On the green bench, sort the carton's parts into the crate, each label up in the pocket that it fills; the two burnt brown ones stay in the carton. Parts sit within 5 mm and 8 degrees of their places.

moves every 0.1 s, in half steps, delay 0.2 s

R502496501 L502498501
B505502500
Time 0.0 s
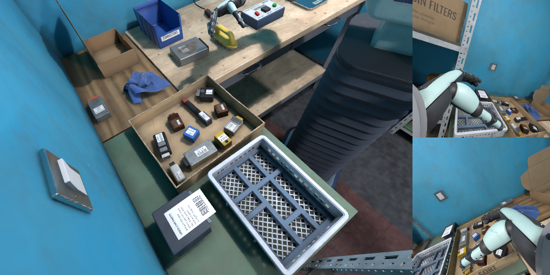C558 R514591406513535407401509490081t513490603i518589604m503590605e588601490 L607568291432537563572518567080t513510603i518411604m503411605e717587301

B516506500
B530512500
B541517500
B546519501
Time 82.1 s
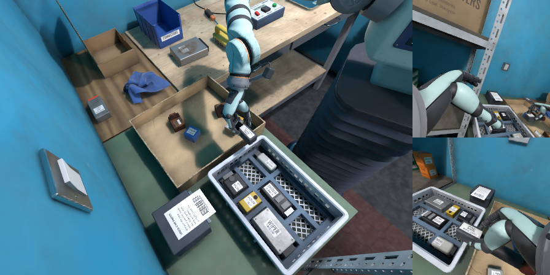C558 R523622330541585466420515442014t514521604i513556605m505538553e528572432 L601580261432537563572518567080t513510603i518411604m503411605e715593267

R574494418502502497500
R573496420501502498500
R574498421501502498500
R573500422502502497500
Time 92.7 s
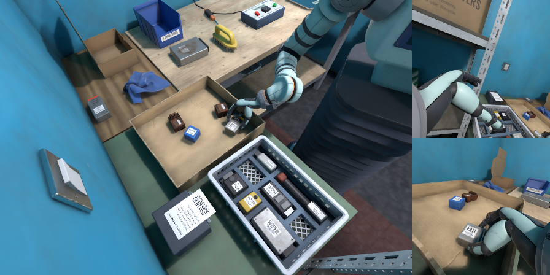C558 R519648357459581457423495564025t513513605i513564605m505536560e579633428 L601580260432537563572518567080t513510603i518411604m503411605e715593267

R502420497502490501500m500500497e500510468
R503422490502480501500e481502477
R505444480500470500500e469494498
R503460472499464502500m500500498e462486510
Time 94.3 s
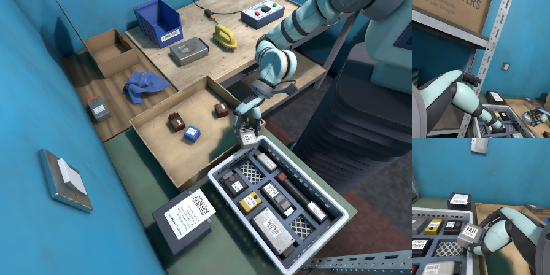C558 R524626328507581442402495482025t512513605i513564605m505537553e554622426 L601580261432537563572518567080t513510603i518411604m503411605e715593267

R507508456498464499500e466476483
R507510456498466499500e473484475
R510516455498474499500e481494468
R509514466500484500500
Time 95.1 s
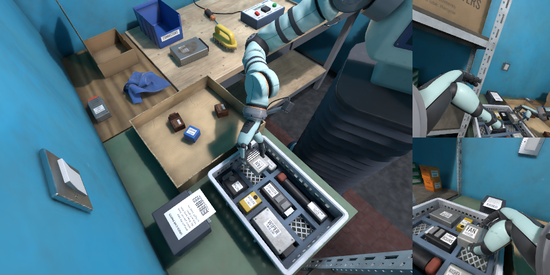C558 R528631311530581449418495443025t512513605i513564605m505537553e544616418 L601580260432537563572518567080t513510603i518411604m503411605e715593267

hold
R499514497
R500532496
R501542498
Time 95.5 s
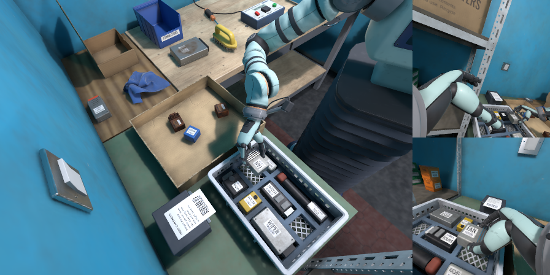C558 R528631311530581449418495444026t514513605i512564605m505538552e544616418 L601580261432537563572518567080t513510603i518411604m503411605e715593267

R500546500
R502542501
R501536503
R501528503
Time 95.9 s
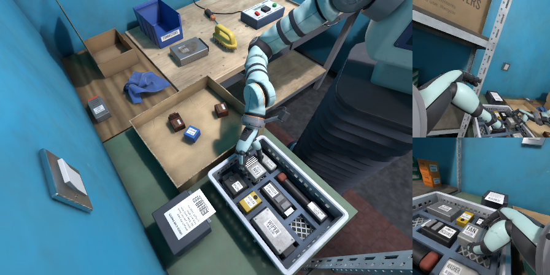C558 R527640310530581449418495443026t514513605i512564605m505538552e547620418 L601580260432537563572518567080t513510603i518411604m503411605e715593267

R502518501
R504510498
R504506498502502501500t500517496i502483496
hold
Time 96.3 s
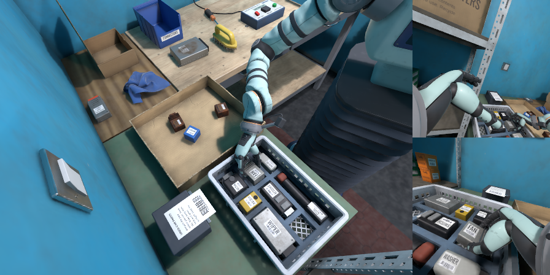C558 R527647310530581449418495444025t514513605i512564605m505538552e549621418 L601580261432537563572518567080t513510603i518411604m503411605e715593267

hold
R503492499
R503482499
R503474499
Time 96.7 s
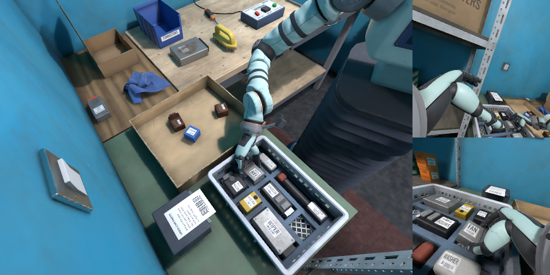C558 R527647310529581449417495444026t514513604i512564605m505538552e550622418 L601580261432537563572518567080t513510603i518411604m503411605e715593267

R503474502
R503482502
hold
hold
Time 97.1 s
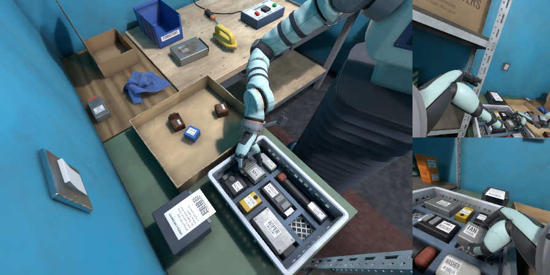C558 R527643310529581449417495444026t513513604i512564605m505538552e549621418 L601580260432537563572518567080t513510603i518411604m503411605e715593267

hold
R502510501503494502500
R502520501505490503500
R502518501503492502500
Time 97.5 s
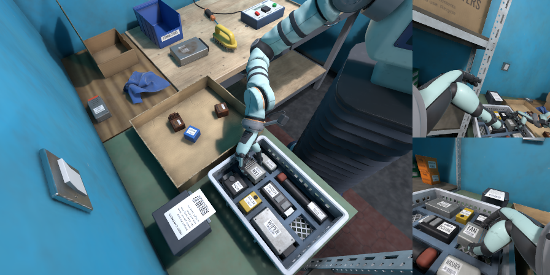C558 R527643310529581450418495444026t513513604i512564605m505538552e548621418 L601580260432537563572518567080t513510603i518411604m503411605e715593267

R502514501
Rt500518497
R504504500
hold
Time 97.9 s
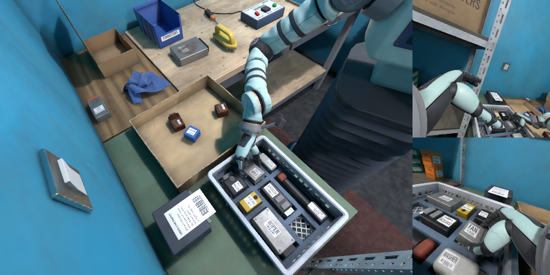C558 R527647310530583453420495440026t514513604i512563605m505538552e547620418 L601580261432537563572518567080t513510603i518411604m503411605e715593267

hold
R503484499
R503468499
R503472499
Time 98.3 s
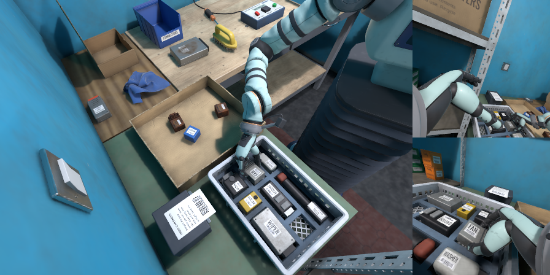C558 R527647310530583453420495440026t513513604i512564605m505538552e547620418 L601580261432537563572518567080t513510603i518411604m503411605e715593267

hold
hold
hold
hold
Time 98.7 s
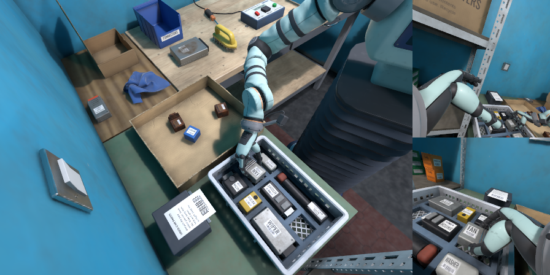C558 R527643310531583453420495440026t512513604i512564605m505538552e546619417 L601580260432537563572518567080t513510603i518411604m503411605e715593267

hold
R502508501501502498500
R503518499504504498500
R503518499503504499500
R502514501
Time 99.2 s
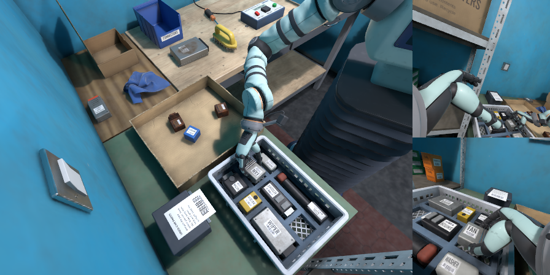C558 R528644310531583453420496440026t512513604i512564605m505538552e546619417 L601580260432537563572518567080t513510603i518411604m503411605e715593267

hold
R503504499
hold
hold
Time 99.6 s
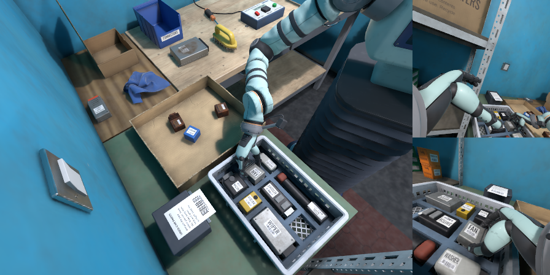C558 R527647310530583453419497442026t512513604i512563605m505538552e548620417 L601580261432537563572518567080t513510603i518411604m503411605e715593267

R503484499
R503468499
R503472499
hold
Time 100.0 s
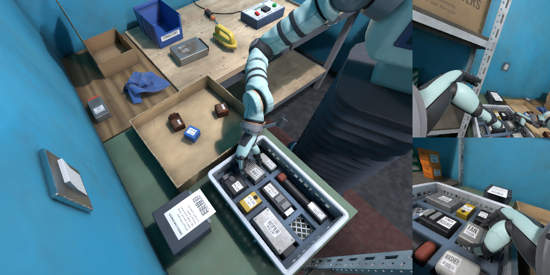C558 R528645310530583454419497442026t512513604i512563605m505538552e547620417 L601580261432537563572518567080t513510603i518411604m503411605e715593267

hold
hold
hold
R502496501
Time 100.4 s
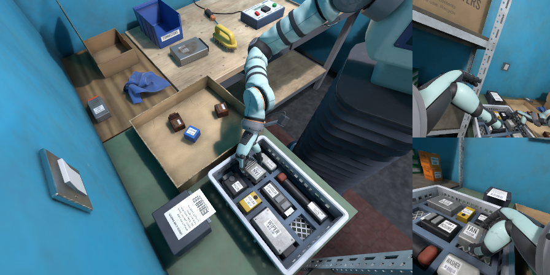C558 R528643310530583454419497442026t511513604i512563605m505538552e546619417 L601580260432537563572518567080t513510603i518411604m503411605e715593267

R504496500505502503500
R506496501517508510500
R505496503519510511500
hold
hold
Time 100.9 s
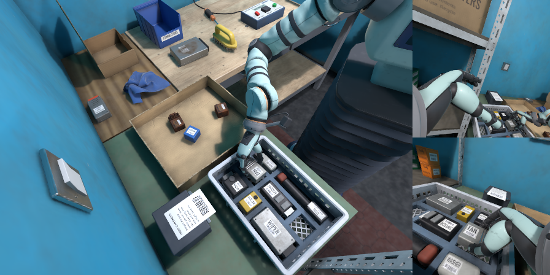C558 R528643310526587458417498444026t511513604i512563605m505538552e546619415 L601580261432537563572518567080t513510603i518411604m503411605e715593267

R501496503502500501500
hold
hold
R502508501
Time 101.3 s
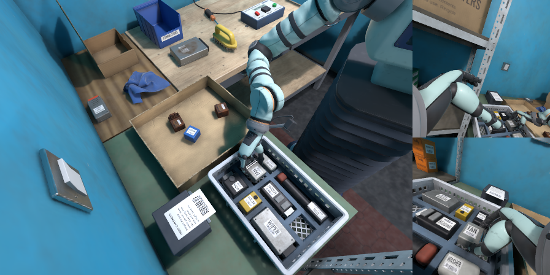C558 R528643310523589461416498446026t511513604i512563605m505538552e546620413 L601580260432537563572518567080t513510603i518411604m503411605e715593267

R502518501
R502518501
R501514503
R501506503
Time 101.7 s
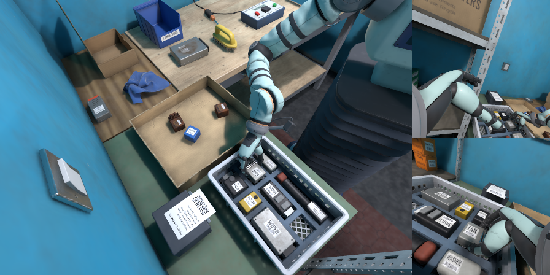C558 R528645310523589462416498445026t511513604i512563605m505538552e546620413 L601580260432537563572518567080t513510603i518411604m503411605e715593267

hold
hold
hold
Rt503518497i502484497
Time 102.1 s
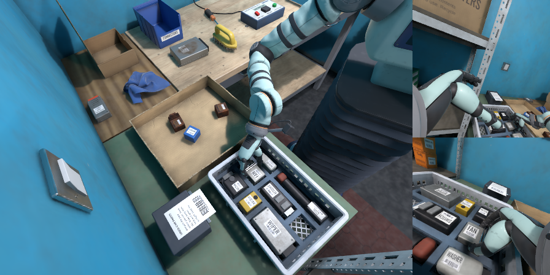C558 R528648310523589462416498445026t511513604i512563605m505538552e547621413 L601580261432537563572518567080t513510603i518411604m503411605e715593267

hold
hold
hold
Rt501509499i501491499
R503498502t499500500i500499500
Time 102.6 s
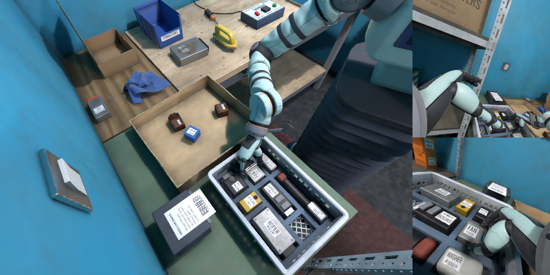C558 R528648310523589462416498445025t512513604i512564605m505538552e547621413 L601580260432537563572518567080t513510603i518411604m503411605e715593267

Rt500499500i500501500
Rt500498500i500501500
Rt500498500i500502500
Rt500497500i500502500
Rt500495500i500505500m500499504
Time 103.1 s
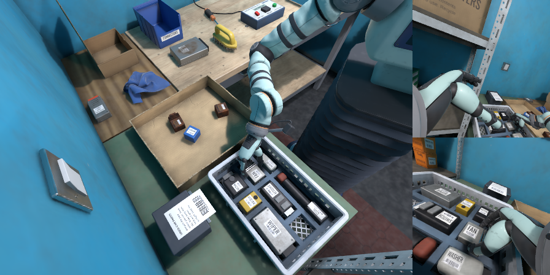C558 R528648310523589462416498445028t512512604i512566605m505538552e547621413 L601580260432537563572518567080t513510603i518411604m503411605e715593267

Ri500503500m500500505
Rt501497500m500500505
Rt501499500m500500505
Rt501500500i501500500m500499504
Rt500501500m500499504
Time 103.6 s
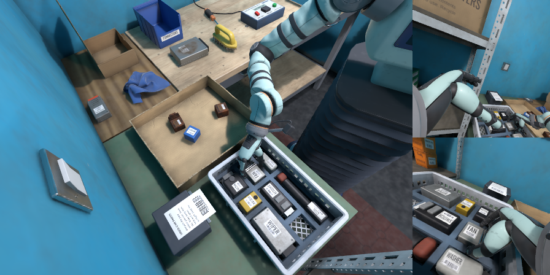C558 R528648310523589462416498445034t512507604i512570605m505538557e547621413 L601580260432537563572518567080t513510603i518411604m503411605e715593267

R502494501
hold
Rm500500501
R499494502
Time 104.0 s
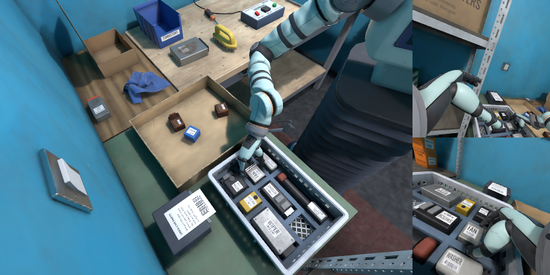C558 R528647310523589462416498445033t513507604i513570605m505537561e547621413 L601580260432537563572518567080t513510603i518411604m503411605e715593267

R501478503
R502454501
R494434506498498499500
R481418517498496499500
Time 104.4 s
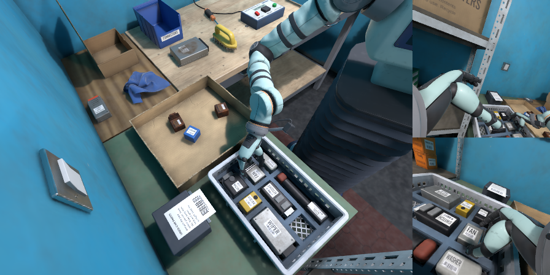C558 R528645310523589461416498446033t513508604i513570605m505537562e547620413 L601580260432537563572518567080t513510603i518411604m503411605e715593267

R462426533497490498500
R438450550496484495500
R424472562496480495500
R418486565494480494500e490460550
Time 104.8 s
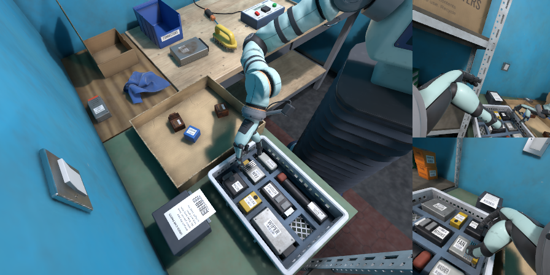C558 R525632313524589461418498444033t513508604i513570605m505537562e540612416 L601580260432537563572518567080t513510603i518411604m503411605e715593267

R418494565494480494500e496474535
R419498564494478494500e496480519
R420502562495478493500e495488501
R420508565497480494500e491492488
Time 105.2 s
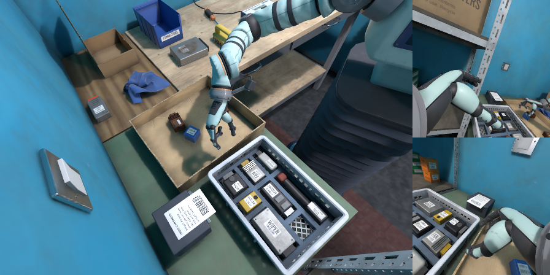C558 R506627328535586462428499431033t513508604i513570605m505537562e537603427 L601580261432537563572518567080t513510603i518411604m503411605e715593267

R425522560498480496500e487498474
R431536555498480496500e484502456
R443546546499484495500
R460544532499490497500
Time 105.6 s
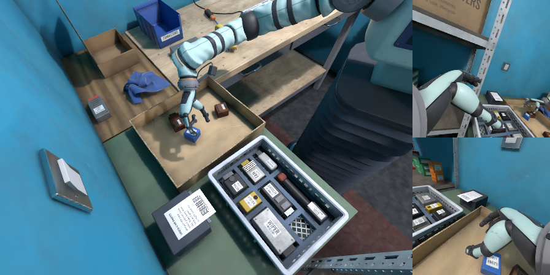C558 R488629342545582466440499420033t513508604i513570605m505537562e535601425 L601580261432537563572518567080t513510603i518411604m503411605e715593267

R479532520
hold
R503500502502500501500
hold
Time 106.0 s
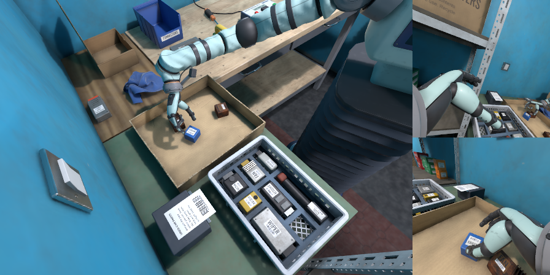C558 R478639350550580468447499415033t513508604i513570605m505537562e532602416 L601580261432537563572518567080t513510603i518411604m503411605e715593267

hold
R506510494502498501500t500497500i500503500
R510526492
R507528495
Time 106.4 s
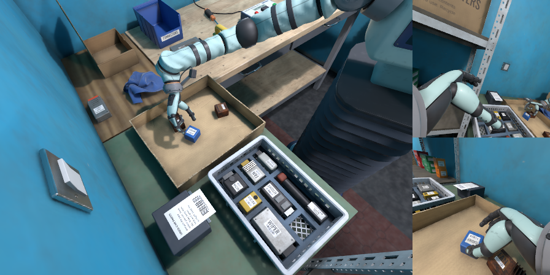C558 R478639350550580468447500415033t513508604i513570605m505537562e532602416 L601580261432537563572518567080t513510603i518411604m503411605e715593267

R505524499t500499500
R507520500
R506514501
R503506502
